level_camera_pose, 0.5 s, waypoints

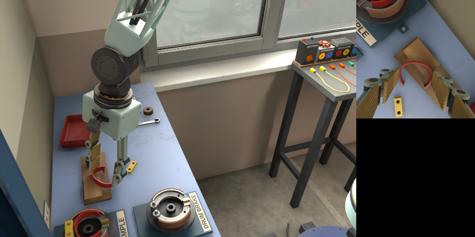R -211 644 589, -21 98 -6, -83 -15 53, 72. Camera 694, -1 62 79, 100 1 0
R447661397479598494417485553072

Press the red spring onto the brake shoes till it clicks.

R448655397479598494417485553062
